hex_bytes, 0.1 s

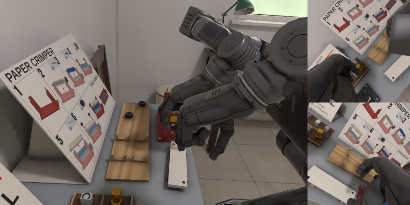R 93 313 503, 0 100 0, -100 0 10, 58, tips 15 10 124, 23 83 125, 7 83 125, -10 40 66, -22 39 59. L 95 252 329, -1 100 1, 94 1 -33, 26, tips 15 -19 124, 15 -75 125, 6 -44 74, -10 -40 66, -21 -39 59. Base. Camera 423, 3 45 89, 100 -7 0

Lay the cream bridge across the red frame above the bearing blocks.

8727F588C8008008006498008008008008008008008008008008008008008008007418337E47FC7F9724BCD800800800800800800800800800800800800800800800800800800
